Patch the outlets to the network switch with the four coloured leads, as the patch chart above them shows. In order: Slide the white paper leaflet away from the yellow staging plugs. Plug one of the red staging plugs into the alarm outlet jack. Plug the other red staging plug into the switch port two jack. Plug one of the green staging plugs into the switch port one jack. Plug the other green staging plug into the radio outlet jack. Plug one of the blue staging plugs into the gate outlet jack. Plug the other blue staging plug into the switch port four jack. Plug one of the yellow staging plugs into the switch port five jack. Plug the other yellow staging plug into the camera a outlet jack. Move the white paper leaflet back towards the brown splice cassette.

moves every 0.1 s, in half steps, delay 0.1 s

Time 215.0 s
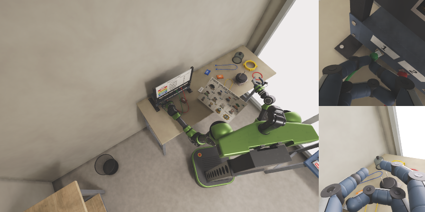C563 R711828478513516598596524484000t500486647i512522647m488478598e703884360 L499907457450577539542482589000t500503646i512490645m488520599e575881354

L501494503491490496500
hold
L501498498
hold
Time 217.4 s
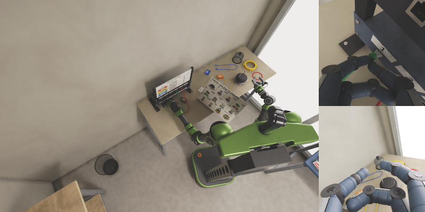C563 R711828477512515598596524484000t500486647i512522647m488478598e703884360 L500907459444578527526486595000t500501645i512489645m488520599e575880357

Lt500497499
hold
L497500505500504500500
L500500504500510500500
L503500504500516500500
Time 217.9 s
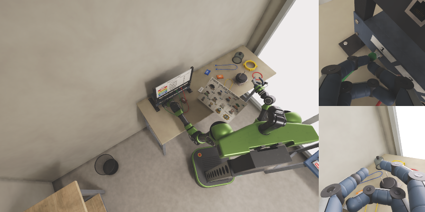C563 R711828477512515598596524484000t500486647i512522647m488478598e703884360 L500907459444578527526486595000t500501645i512488645m488520599e575880357

L504498502503522499500
L505498503503524499500
hold
L504500506500510500500
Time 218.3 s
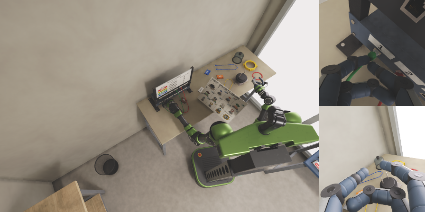C563 R711828477512515598596524484000t500486647i512522647m488478598e703884360 L501906459447578534537485592000t500501645i512488645m488520599e575880356

hold
hold
hold
L498502508
L497504510
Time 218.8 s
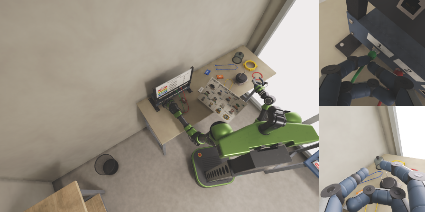C563 R711828477513515598596524484000t500486647i512522647m488478598e703884360 L501906459447578534539486591000t500501645i512488645m488520599e575880356

L496504513
L496506513
L496506513
hold
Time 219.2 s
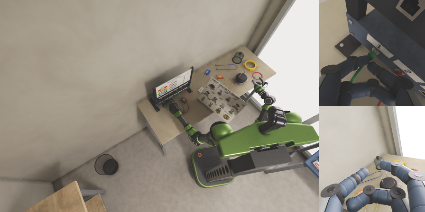C563 R711828477512515598596525484000t500486647i512522647m488478598e703884360 L501906459447578534539486591000t500501645i512488645m488520599e575880356

hold
hold
hold
L498504513
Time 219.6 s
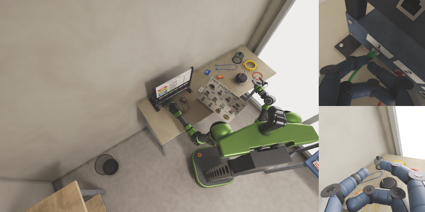C563 R711828477512515598596524484000t500486647i512522647m488478598e703884360 L501907459447578534538486591000t500501645i512487645m488520599e575880356

L498504514501504498500
L498506519
L498506519
hold
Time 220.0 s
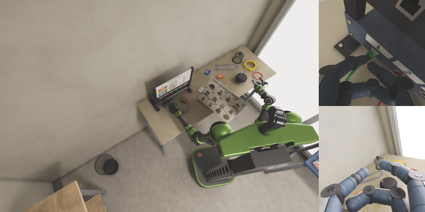C563 R711828477512515598596524484000t500486647i512522647m488478598e703884360 L501907460447578534539486591000t500501645i512484646m488520599e574880357

L497504516
hold
hold
L497504512501516498500
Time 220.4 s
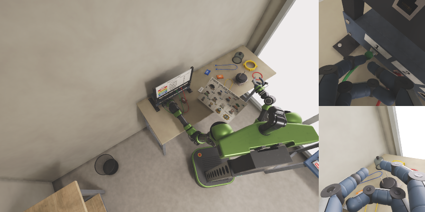C563 R712828477512515598596525484000t500486647i512522647m488478598e703884360 L501907460447578534538486591000t500501645i512482646m488520599e574880357

L497504507501528498500
L496504505501536498500
L497504505503536499500
L497502507503528499500
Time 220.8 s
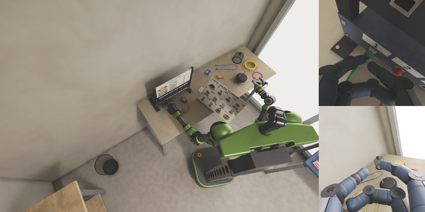C563 R711828477512515598596525484000t500486647i512522647m488478598e703884360 L501907459453578540550486586000t500501645i512482646m488520599e573880357

L497502512
hold
hold
L501500512500512500500
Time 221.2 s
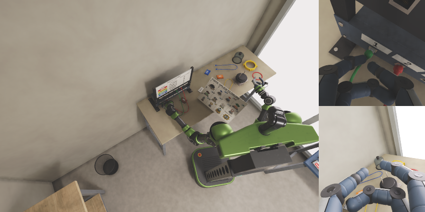C563 R711828477512515598596524484000t500486647i512522647m488478598e703884360 L501907459456578544556485581000t500501645i512482646m488520599e572879356

L502500510500520500500
L504498506502528501500
L504496506503530499500
L505496509503524499500
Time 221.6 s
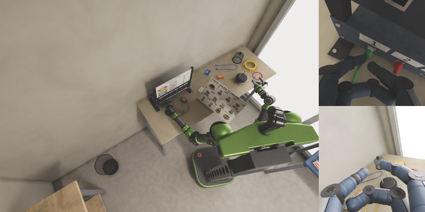C563 R711828477512515598596524484000t500486647i512522647m488478598e703884360 L501907458460578548564486576000t500501645i512482647m488520599e571879356

hold
hold
hold
L497502510
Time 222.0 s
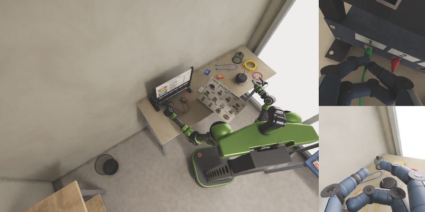C563 R711828477513515598596524484000t500486647i512522647m488478598e703884360 L502906458464578551569485571000t500501645i512488644m488520599e570879357

hold
hold
hold
hold
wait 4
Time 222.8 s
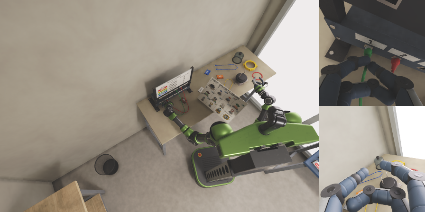C563 R711828477513515598596524484000t500486647i512522647m488478598e703884360 L502906458464578551569485571000t500501645i512489644m488520599e570879357

hold
hold
hold
hold
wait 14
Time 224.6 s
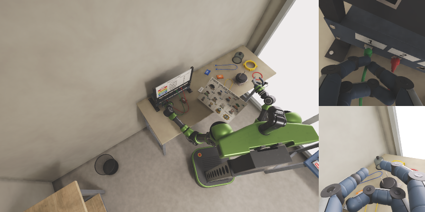C563 R711828477513515598596524484000t500486647i512522647m488478598e703884360 L502906458464578551569485571000t500501645i512490644m488520599e570879357

hold
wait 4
L496502509500502500500
L492504507
L489506508
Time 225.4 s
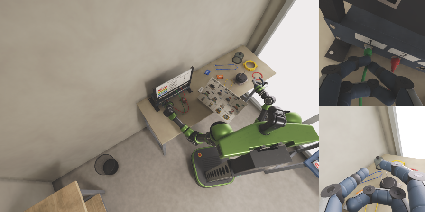C563 R711828477513515598596524484000t500486647i512522647m488478598e703884360 L502906458464578551569485571000t500502645i512490644m488520599e570879357

hold
L490504511
hold
hold
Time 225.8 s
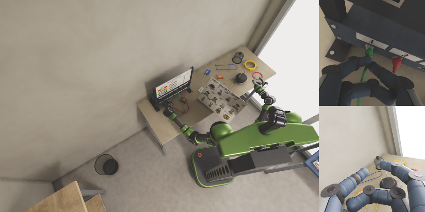C563 R712828477513515598596525484000t500486647i512522647m488478598e703884360 L502907458464578551569485571000t500502645i512491644m488520599e569879357

hold
hold
hold
hold
hold
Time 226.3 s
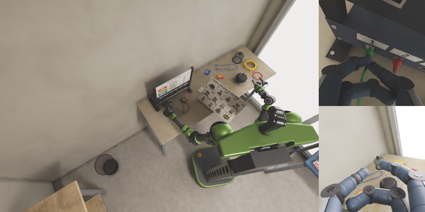C563 R711828477512515598596525484000t500486647i512522647m488478598e703884360 L502907458464578551569485571000t500502645i512491644m488520599e569879357

hold
hold
hold
hold
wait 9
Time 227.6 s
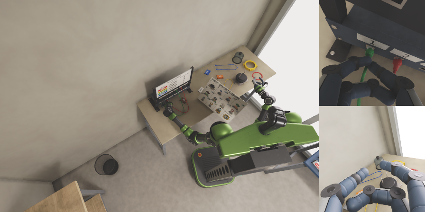C563 R711828477513515598596525484000t500486647i512522647m488478598e703884360 L501907458464578551569485571000t500502646i512491644m488520599e569879357

hold
hold
hold
hold
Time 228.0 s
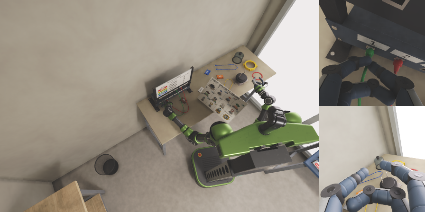C563 R711828477513515598596524484000t500486647i512522647m488478598e703884360 L501907458464578551569485571000t500502646i512491644m488520599e569879357

hold
hold
hold
hold
Li500504498
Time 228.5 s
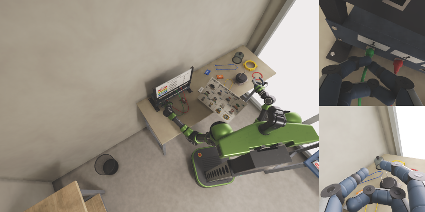C563 R711828477513515598596524484000t500486647i512522647m488478598e703884360 L501907458464578551569485571000t500502646i512491644m488520599e569879357

Li500494500
Li500491500
Li500490500
Li500492501
Li500495503
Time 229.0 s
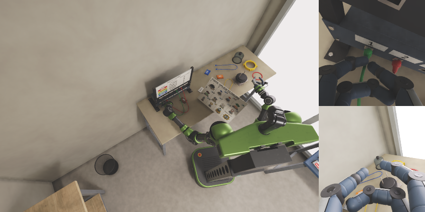C563 R711828477513516598596524484000t500486647i512522647m488478598e703884360 L501907459464578551569485570000t500501645i512485642m488520599e569879357

Li500501504
Li500511503
Li500513502
Li500513501
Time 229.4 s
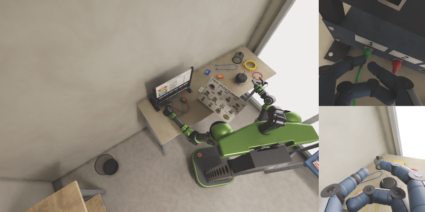C563 R711828477513515598596524484000t500486647i512522647m488478598e703884360 L501907459464578551569485571000t500501645i512483644m488520599e569879357

Li500515498
Li500513496
Li500511493
Li500505494
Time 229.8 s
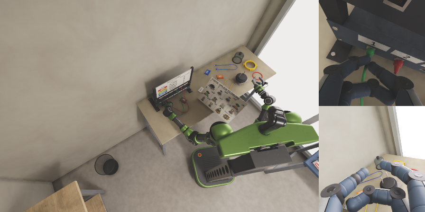C563 R711828477512515598596524484000t500486647i512522647m488478598e703884360 L501907458464578551569485571000t500501645i512490646m488520599e569879357

L499502511i500499495
L497500510i500498495
L497500510
L496498509i500501499
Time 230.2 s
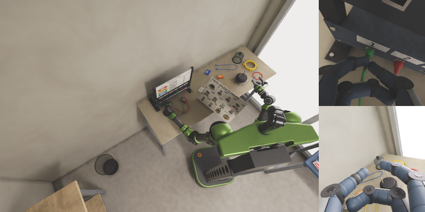C563 R711828478513516598596524484000t500486647i512522647m488478598e703884360 L501907459464578551569485571000t500501645i512486642m488520599e569878357

L497498507i500504502
L497498507i500511503
Li500513502
Li500513502
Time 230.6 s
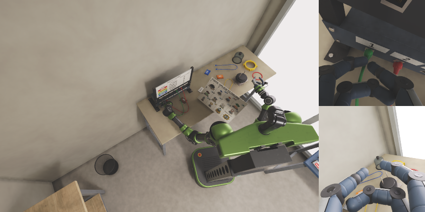C563 R711828477513515598596524484000t500486647i512522647m488478598e703884360 L501907459464578551569485571000t500501645i512486642m488520599e568878358

Li500513501
L497502512
L497504510i500510499
L499502506i500507497
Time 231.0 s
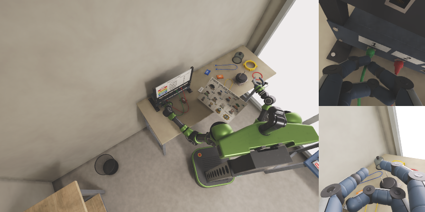C563 R711828477512515598596525484000t500486647i512522647m488478598e703883360 L500907458464578551569485571000t500501645i512490646m488520599e569878357

L503496499i500503494
L510486489i500496496
L516470477i500493496
L520456468i500496500
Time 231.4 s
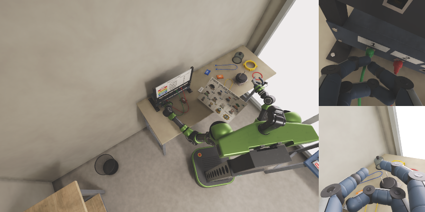C563 R711828478513516598596524484000t500486647i512522647m488478598e703884360 L501906458464578551569485570000t500501645i512490643m488520599e569879357

L518454467i500500503
L515464474i500503504
L507480486
Li500502502
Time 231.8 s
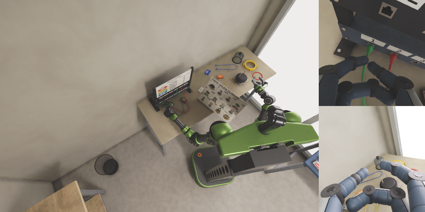C563 R711828477513515598596524484000t500486647i512522647m488478598e703884360 L504899453465578552570485570000t500501645i512487645m488520599e571880354

hold
hold
hold
Lt500509500i500491500
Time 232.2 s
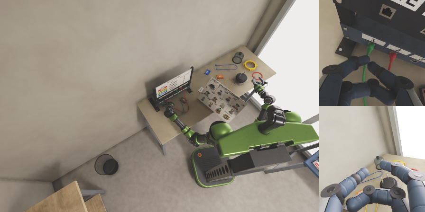C563 R711828478513516598596524484000t500486647i512522647m488478598e703884360 L504898452465578552570485570000t500501645i512488646m488520599e572880353

Lt500511500
hold
Li500496500
hold
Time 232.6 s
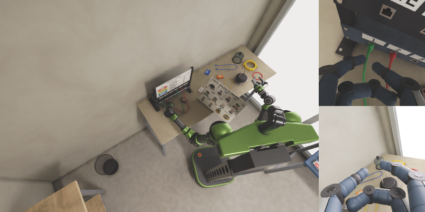C563 R711828477513515598596524484000t500486647i512522647m488478598e703884360 L504898452465578552570485570000t500509645i512482646m488521598e572880353

hold
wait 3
L502494492504496500500
L501490485506494501500
L501482470513488500500
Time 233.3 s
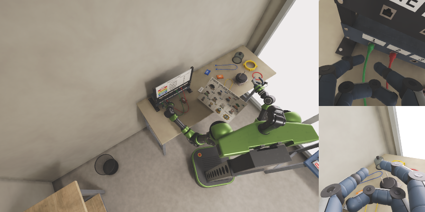C563 R711828478513516598596524484000t500486647i512522647m488478598e703884360 L504898452464577552569484571000t500512645i512479647m488522597e572880353

L499476457521482499500
L497470445526476497500
L495464437530472499500
L491460436530470497500
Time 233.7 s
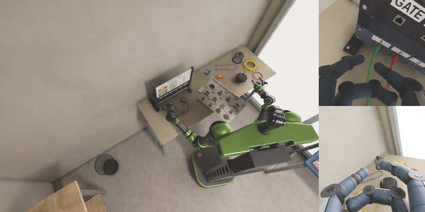C563 R711828478513515598596524484000t500486647i512522647m488478598e703884360 L504894444459571557560475576000t500512645i512479647m488522597e578882346

L489460435530468497500
L485456439531468495500
L481454442531468495500
L476452444533470496500
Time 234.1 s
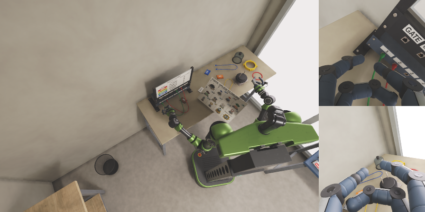C563 R711828478513515598596524484000t500486647i512522647m488478598e703884360 L501886434449561561544458579000t500512645i512479647m488522597e587884337

L472452447530470497500
L469450449530470497500
L464446454533470496500
L461446457533470496500
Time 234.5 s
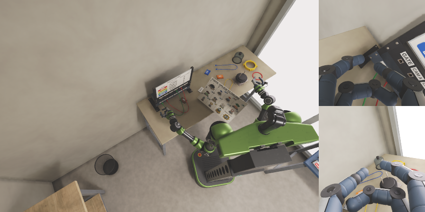C563 R711828478513515598596524484000t500486647i512522647m488478598e703884360 L496877424439551561528442577000t500512645i512479647m488522597e594884333

L457444459533470496500
L453444464533472496500
L449442467535474497500
L448442470538474496500
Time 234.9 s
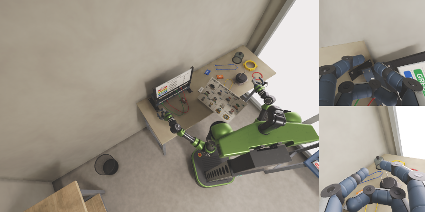C563 R711828478513516598596524484000t500486647i512522647m488478598e703884360 L488867418430540559514427567000t500512645i512479647m488522597e596884332

L447442472538474496500
L446440474536474495500
L444440473536476495500
L445440471536476495500
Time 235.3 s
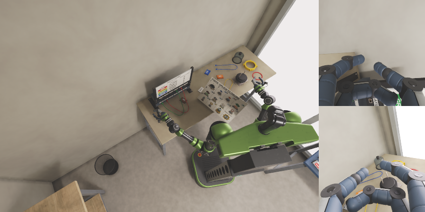C563 R711828478513516598596524484000t500486647i512522647m488478598e703884360 L478856413422530555502413550000t500512645i512479647m488522597e593884334

L445440471538478494500
L444440473538478494500
L444438473538478494500
L444438473538478494500
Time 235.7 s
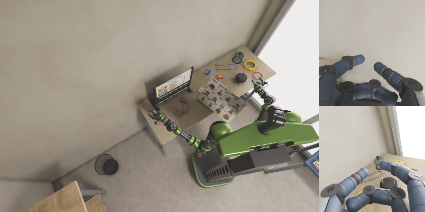C563 R711828478513515598596524484000t500486647i512522647m488478598e703884360 L467846408416521550493404528000t500512645i512479647m488522597e587884337

L444436473538480494500
L444436473539480492500
L444436473539480492500
L443438475539482492500
